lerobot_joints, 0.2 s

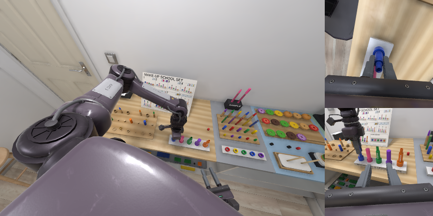R joints 23 62 -113 113 55 9 -144, 302 -104 143, 71 67 -22, 69 -73 0, 33. L joints 75 34 -111 99 -63 -16 99, 397 133 80, -1 0 -100, 81 58 -1, 18. Torso joints 887. Base. Head 34 53. Camera 116 40 770, 50 34 -80, 55 -83 0
{"right_j1.pos": 23.4, "right_j2.pos": 62.5, "right_j3.pos": -113.3, "right_j4.pos": 112.9, "right_j5.pos": 55.1, "right_j6.pos": 9.5, "right_j7.pos": -144.1, "right_grip.pos": 30, "left_j1.pos": 74.7, "left_j2.pos": 34.4, "left_j3.pos": -110.7, "left_j4.pos": 99.2, "left_j5.pos": -62.6, "left_j6.pos": -16.4, "left_j7.pos": 98.6, "left_grip.pos": 16, "t1.pos": 886.5, "forward.pos": 0.0, "left.pos": 0.0, "turn_left.pos": 0.0, "pan.pos": 33.6, "tilt.pos": 52.8}

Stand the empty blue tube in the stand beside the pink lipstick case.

{"right_j1.pos": 23.4, "right_j2.pos": 62.5, "right_j3.pos": -113.3, "right_j4.pos": 112.9, "right_j5.pos": 55.1, "right_j6.pos": 9.4, "right_j7.pos": -144.0, "right_grip.pos": 30, "left_j1.pos": 74.6, "left_j2.pos": 34.2, "left_j3.pos": -110.8, "left_j4.pos": 99.0, "left_j5.pos": -62.5, "left_j6.pos": -16.5, "left_j7.pos": 98.6, "left_grip.pos": 30, "t1.pos": 886.3, "forward.pos": 0.0, "left.pos": 0.0, "turn_left.pos": 0.0, "pan.pos": 33.6, "tilt.pos": 52.8}
